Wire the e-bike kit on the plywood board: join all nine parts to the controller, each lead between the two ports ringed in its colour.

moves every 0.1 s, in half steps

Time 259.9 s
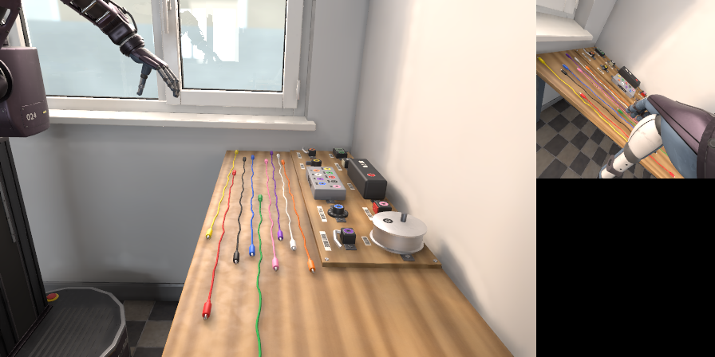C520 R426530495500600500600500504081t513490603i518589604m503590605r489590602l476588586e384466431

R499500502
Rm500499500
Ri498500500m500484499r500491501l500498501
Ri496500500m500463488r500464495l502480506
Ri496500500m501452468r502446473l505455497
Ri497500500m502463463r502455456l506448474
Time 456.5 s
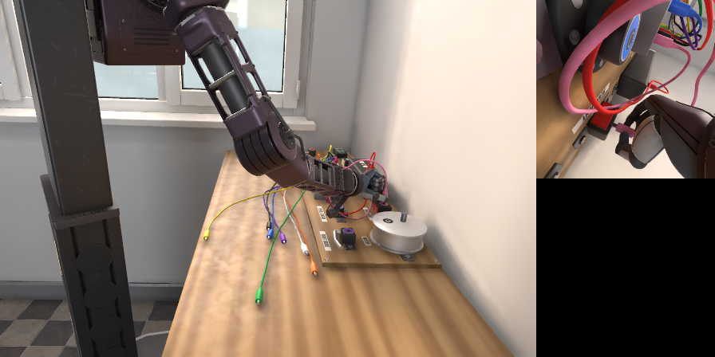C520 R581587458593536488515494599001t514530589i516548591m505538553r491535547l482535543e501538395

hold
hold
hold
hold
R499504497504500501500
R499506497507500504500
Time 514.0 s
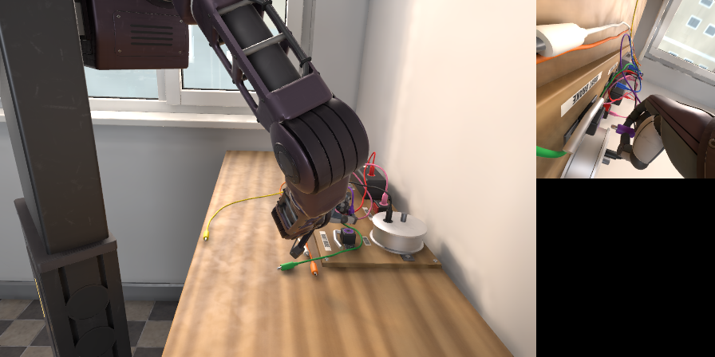C520 R551584423593533517489482598000t512530590i515547591m505537553r492535547l482535543e515524346

R499502502504500499500
R499500502504500499500
hold
hold
hold
R500506500499500502500
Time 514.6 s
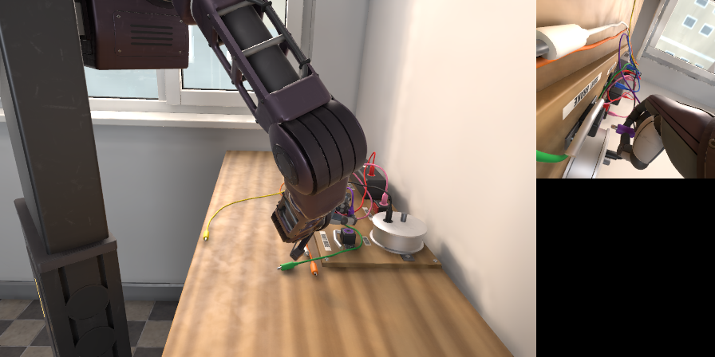C520 R551584423593532518488480597000t512530590i515547591m505537553r492535547l482535543e515524346

R502512501498500506500
R501516503498498506500
R501518503501498504500
R499518502
R497514501499500502500
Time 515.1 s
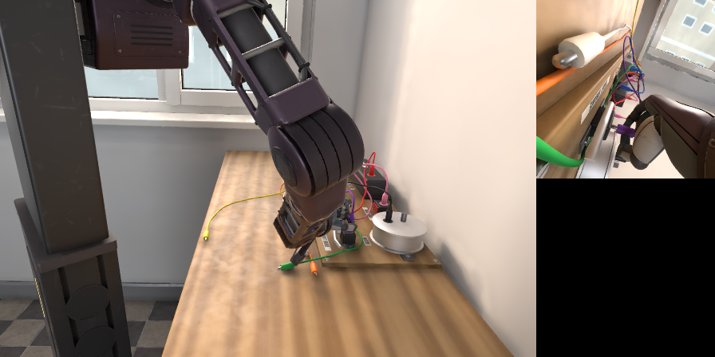C520 R551588423592535519488479597000t512530590i515547591m505537553r492535547l482535543e515525347

R497508501
R500506500
R500506500
R500506500
hold
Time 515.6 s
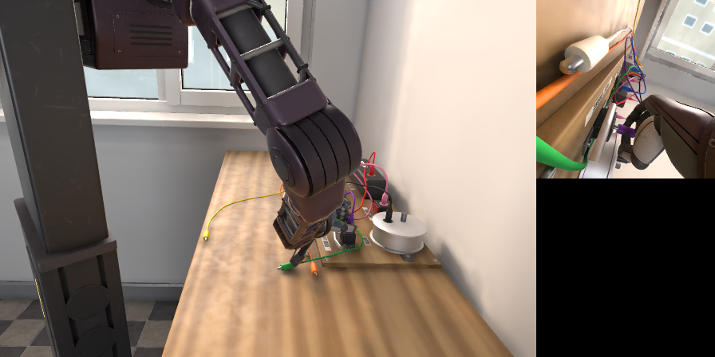C520 R551589423592535518488480597000t511530589i515548591m505537553r492535547l482535543e514526348

hold
R498506499503498503500
R499508497506496508500
R499510496508496509500
R499512496506496508500
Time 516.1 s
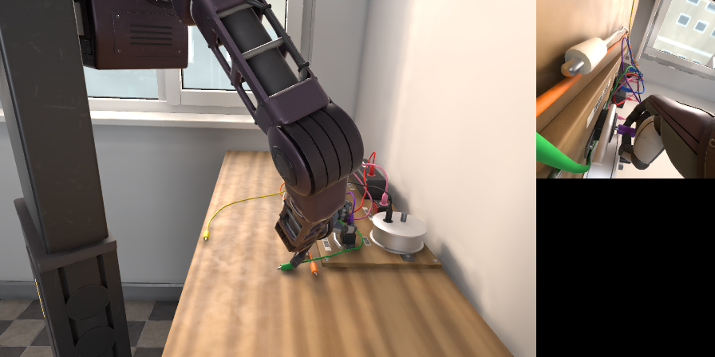C520 R551589423590538522488475596000t510531589i515548591m505537553r492535547l482535543e515525348

R499516496
R497520495501498504500
R497522495501500504500t510525481i507473476m500501499r500501500
R497524495500498506500
R497524495
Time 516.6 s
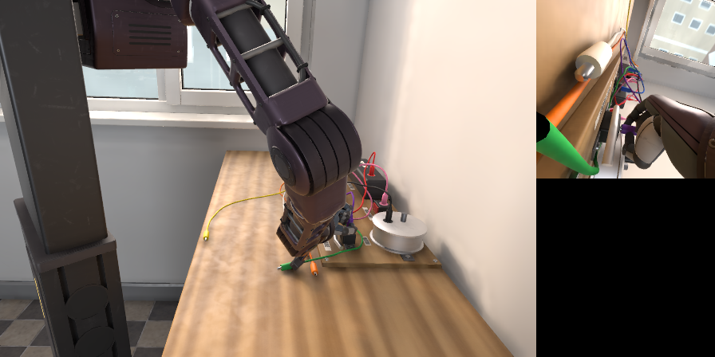C520 R551591423588540524487471595000t507534587i515550592m505538552r492536547l482535543e515526348

R497526495t511522483
R497524495
R497520495
R497510497492500498500t513520485
R496500499487502494500
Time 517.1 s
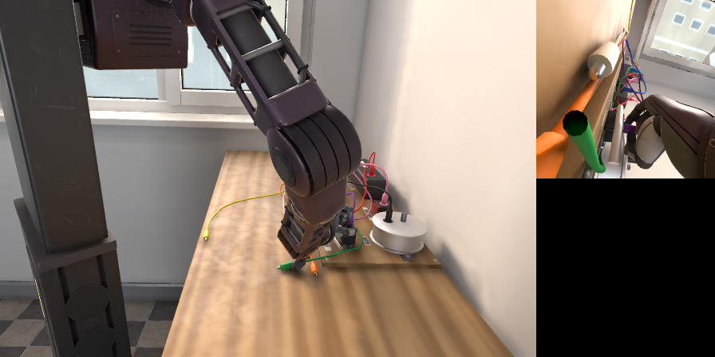C520 R551592422589540523487473596000t505535586i515550592m505538552r492536547l482535543e515526349

R496498501
R496496499
hold
hold
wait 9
Rt511519487i507472477m500499501
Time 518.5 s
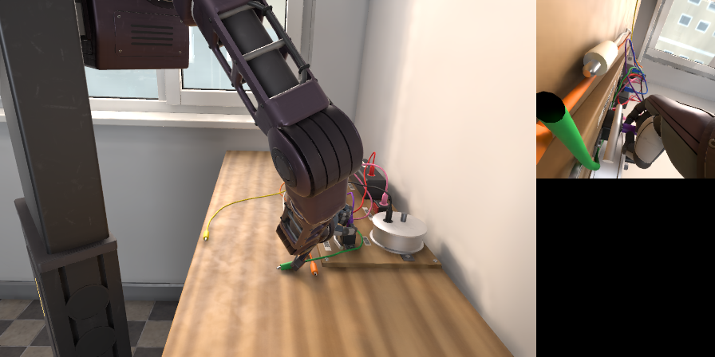C520 R551591422589539521487477596000t507535587i515550593m505538552r492536547l482535543e514526348

R496500501t509510495i504482488m500500502r500500502l501499502
Rt507496503i500498497m500497506r500499503l500499503
Rt504489503i499506499m500499509r500499505l500499504
R498502499t506490503i499507499l500499503
Rt505491501i499507499m500501506
